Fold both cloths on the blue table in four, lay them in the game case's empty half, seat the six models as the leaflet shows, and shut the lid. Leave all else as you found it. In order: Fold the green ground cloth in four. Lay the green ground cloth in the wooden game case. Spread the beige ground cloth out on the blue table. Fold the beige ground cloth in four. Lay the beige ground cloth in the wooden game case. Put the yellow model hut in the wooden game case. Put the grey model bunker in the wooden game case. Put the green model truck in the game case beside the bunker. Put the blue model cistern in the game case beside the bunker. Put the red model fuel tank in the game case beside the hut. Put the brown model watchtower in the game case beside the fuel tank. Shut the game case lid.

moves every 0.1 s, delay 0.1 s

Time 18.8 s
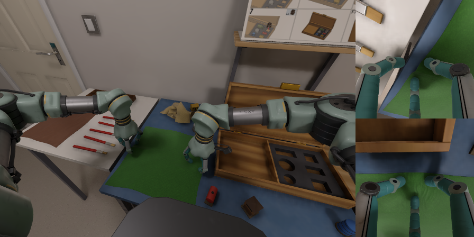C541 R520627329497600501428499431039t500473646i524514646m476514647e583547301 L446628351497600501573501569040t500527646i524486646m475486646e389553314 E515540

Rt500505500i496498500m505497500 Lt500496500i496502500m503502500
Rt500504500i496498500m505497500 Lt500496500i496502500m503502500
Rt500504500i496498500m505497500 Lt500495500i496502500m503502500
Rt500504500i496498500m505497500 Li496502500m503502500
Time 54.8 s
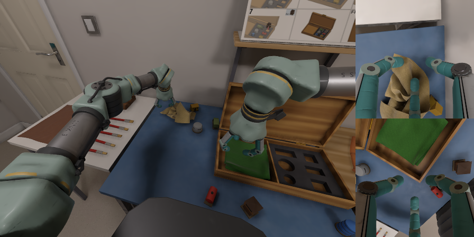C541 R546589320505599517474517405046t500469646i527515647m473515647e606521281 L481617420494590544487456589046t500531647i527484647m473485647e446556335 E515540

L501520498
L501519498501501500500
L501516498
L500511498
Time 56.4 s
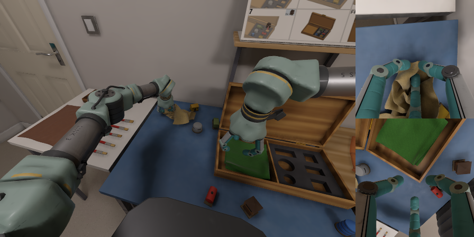C541 R546589320505599517474517405046t500469646i527515647m473515647e606521281 L481627419494589545488455588018t500516647i515492647m484493647e445562335 E515540

Lt500495500i495503500m505501500
L500500496t500495500i495503500m505501500
L500500496t500495500i495503500
Lt500494499i494503499m505501500
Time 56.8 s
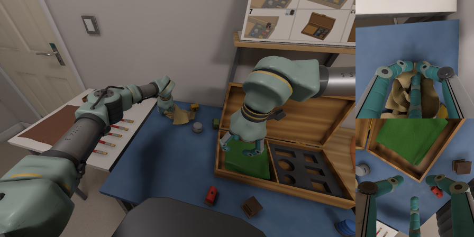C541 R546589320505599517474517405046t500469646i527515647m473515647e606521281 L481627418494589545488455588007t500510647i510495647m488495646e444563335 E515540

L500501497t500494499i493502499m505501500
L500501497t500493499i493503499m506501500
Lt500496498i495501498m504500499
Lt500489494i487506492m512504493
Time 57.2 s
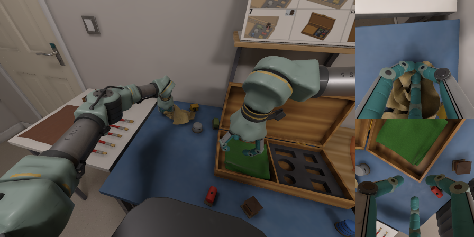C541 R546589320505599517474517405046t500469646i527515647m473515647e606521281 L481627418494589545488454588003t500508648i508497649m489496648e444562335 E515540

Lt500483490i480510486m520509487
L500501498t500479488i476512483m524512484
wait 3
L500496498
L500490498
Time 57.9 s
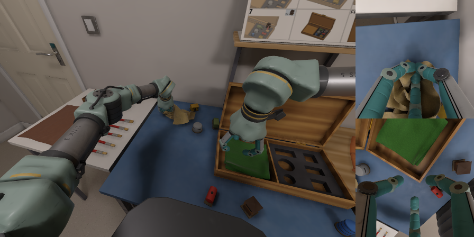C541 R546589320505599517474517405046t500469646i527515647m473515647e606521281 L481628418494589545488454588000t500507648i506498647m490496647e444562335 E515540

L500482498
L500473498
R500499498 L500468498
L500468498
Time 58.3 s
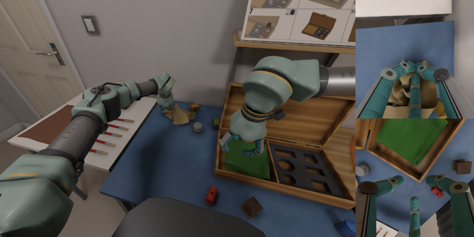C541 R546589320505599516474517405046t500469646i527515647m473515647e607521281 L481623418494589545488455588000t500506648i506497648m490496647e443560335 E515540

L500476498
hold
hold
hold
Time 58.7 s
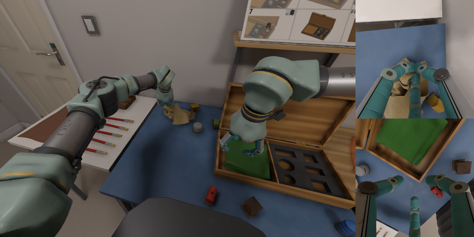C541 R546589320505599517474517405046t500469646i527515647m473515647e607521281 L481616418494589545488455588000t500506648i506497648m490496647e442555335 E515540

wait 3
L500495497
L501491495
L501484492499500500500
L502477488498501500500
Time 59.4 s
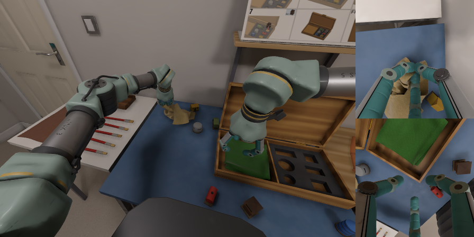C541 R546589320505599517474517405046t500469646i527515647m473515647e607521281 L482614417494589545488455588000t500506648i506497648m490496647e442554335 E515540

L503469484497501500500
L504462480496502500500
L505454476496502500500
L506447473495502501500
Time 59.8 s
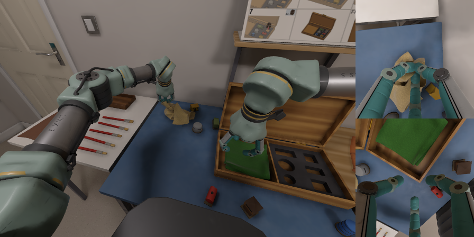C541 R546589320505599517474517405046t500469646i527515647m473515647e607521281 L483605412494591542489458590000t500506648i506497648m490496647e440549334 E515540

L507442470495502501500
L507439468494502501500
L507439465494503500500
L508441463493503500500
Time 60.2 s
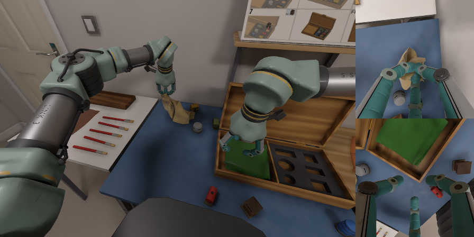C541 R546589320505599517474517405046t500469646i527515647m473515647e607521281 L485587403495593537491462592000t500506648i506497648m490496647e437537333 E515540

L509443459493503500500
L510445456493503500500
L511446452493504500500
L511448449492504500500
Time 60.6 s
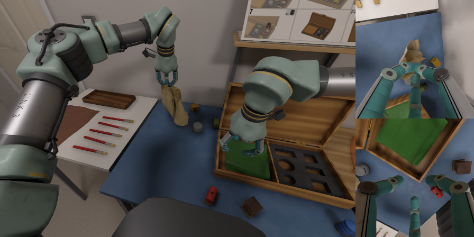C541 R546589320505599517474517405046t500469646i527515647m473515647e607522281 L488570391496595531495469595000t500506648i506497648m490496647e436524329 E515540

L512450445491504500500
L513452443491504500500
L513454442491504500500
L514454441491504500500
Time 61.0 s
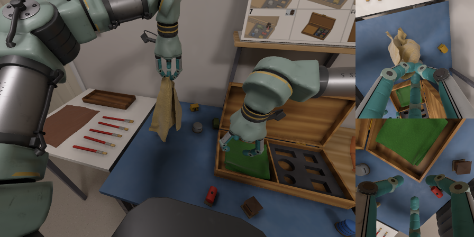C541 R546589320505599517474517405046t500469646i527515647m473515647e607522281 L492554374497597522499478597000t500506648i506497648m490496647e435513324 E515540

L514454441491504500500
L514454441491504500500
L513455443492504499500
L512456446492504499500
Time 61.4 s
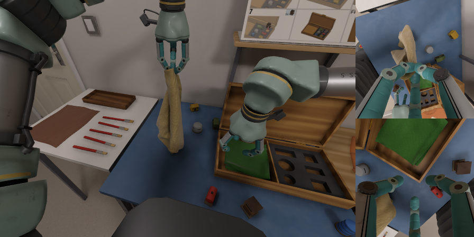C541 R546589320505599517474517405046t500469646i527515647m473515647e607522281 L496540355498599513503487599000t500506648i506497648m490496647e436502318 E515540

L511459449493504499500
L510461453493503500500
L508465459494503500500
L506470465495502500500
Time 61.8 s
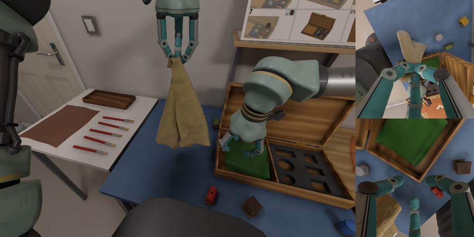C541 R546589320505599517474517405046t500469646i527515647m473515647e607522281 L500527340499600506507494600000t500506648i506497648m490496647e439494311 E515540

L503477471496502499500
L500483477497501499500
L495492483497501500500
L490500488498501500500
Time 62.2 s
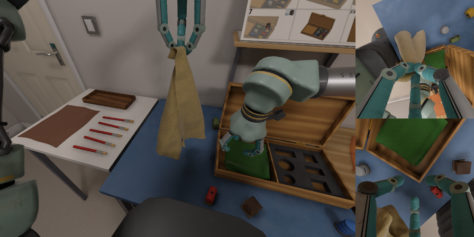C541 R546589320505599517474517405046t500469646i527515647m473515647e606522281 L501520331500600501509499600000t500506648i506497648m490496647e440488306 E515540

L484509492
L479517496
L474525499
L470531501
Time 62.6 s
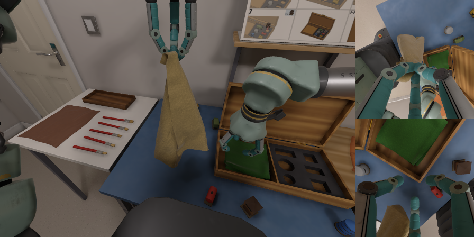C541 R546589320505599517474517405046t500469646i527515647m473515647e606522281 L496523329500600500510500600000t500506648i506497648m490496647e435490307 E515540

L465537502
L461541504e458535514
L459544505
L457546506
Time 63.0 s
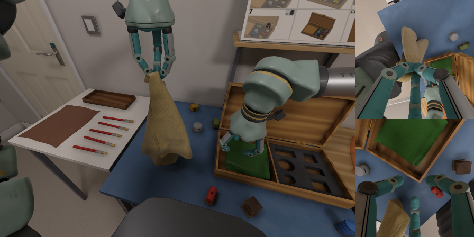C541 R546589320505599517474517405046t500469646i527515647m473515647e607521281 L485535330500600500510500600000t500506648i506497648m490496647e423498311 E515540

L456547507
L456548507
L455548507
L455548507
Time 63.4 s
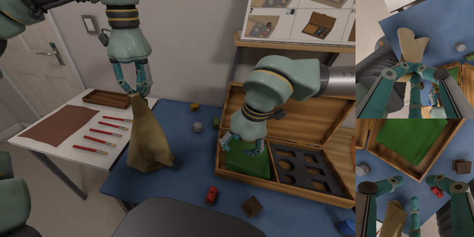C541 R546588320505599517474517405046t500469646i527515647m473515647e607521281 L469552333500600500510500600000t500506648i506497648m490496647e405512313 E515540

L454548508
L454548508
L455548508
L457546507
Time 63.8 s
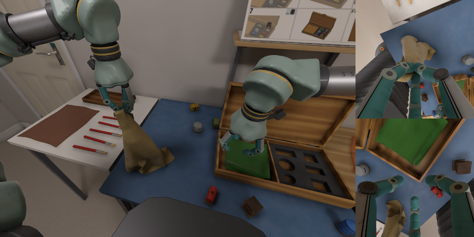C541 R546588320505599517474517405046t500469646i527515647m473515647e607521281 L457566336500600500510500600000t500506648i506497648m490496647e395521310 E515540

L460542507
L465538506
L471531505
L476525503
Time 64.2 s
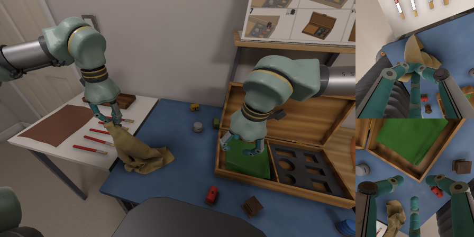C541 R546588320505599517474517405046t500469646i527515647m473515647e607521281 L444580338500600500510500600000t500506648i506497648m490496647e384531305 E515540

L482518502
L488512501
L493507500
hold
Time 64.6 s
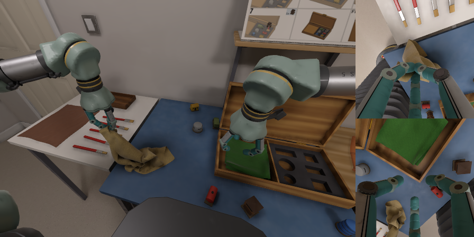C541 R546589320505599517474517405046t500469646i527515647m473515647e607521281 L438586339500600500510500600000t500506648i506497648m490496647e380536302 E515540

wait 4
L501498499
L501498500
hold
hold
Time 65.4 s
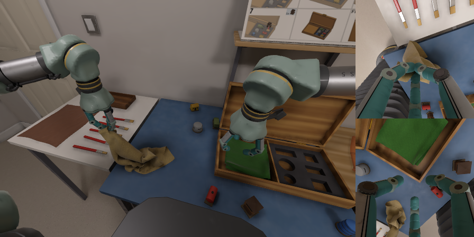C541 R546589320505599517474517405046t500469646i527515647m473515647e607521281 L438587340500600500510500600000t500506648i506497648m490496647e379537302 E515540

hold
hold
R496501500501500500500t500502499i497498499m503498499
R489504503t500506498i492496497m508495497
R477510507503499500500t500502499i497498499m503498499
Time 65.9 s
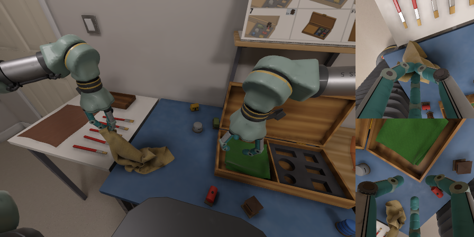C541 R546589320505598517474518405044t500470646i526515646m474515646e607521281 L438587340500600500510500600000t500506648i506497648m490496647e379537302 E515540

R467515511504499499500t500499501i502501501m498501501
R456520514505498499500
R448523517505497499500
R443526518506497499500
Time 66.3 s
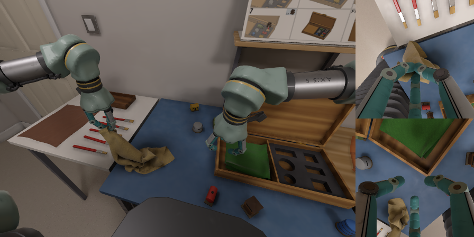C541 R535594324505598521475521405043t500470646i525514646m475514646e599523288 L438587340500600500510500600000t500506648i506497648m490496647e379537302 E515540

R441527519506497499500
R440527519507497499500
R440526519507497499500
R440527519507497499500
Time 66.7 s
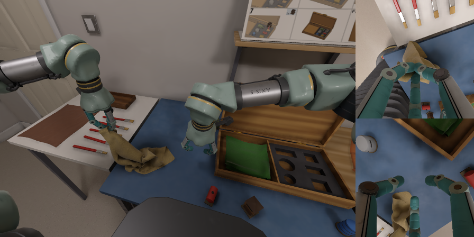C541 R516603331506596527479528406044t500470647i526515647m474515647e582529298 L438587340500600500510500600000t500506648i506497648m490496647e380537301 E515540

R441526519507497499500
R445525517506497499500
R451521515506497500500
R462516511505498500500
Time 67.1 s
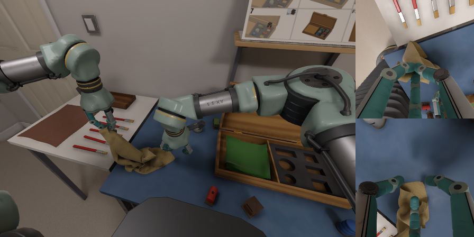C541 R498611337507594533482534408044t500470647i526515647m474515647e562535304 L438587340500600500510500600000t500506648i506497648m490496647e380537301 E515540

R474511508
R485506504
hold
hold
